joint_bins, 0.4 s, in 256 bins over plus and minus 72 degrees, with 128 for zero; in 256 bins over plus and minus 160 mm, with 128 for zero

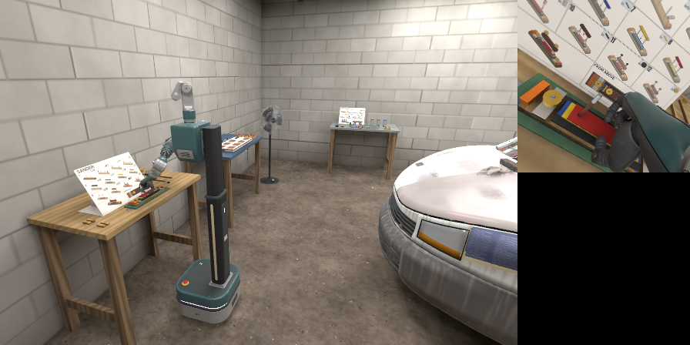R joints 66 14 -110 121 22 -94 116, 357 96 32, -1 7 -100, 100 0 -1, 15, tips 17 26 107, 18 66 108, 6 45 63, -10 43 56, -22 42 51. Torso joints 787. Base. Camera -854 1472 768, 29 -90 -33, -95 -30 0

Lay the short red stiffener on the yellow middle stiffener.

128 128 128 128 128 128 128 35 127 124 130 127 133 130 128 128 128 128 128 128 128 128 128 128 128 128 128
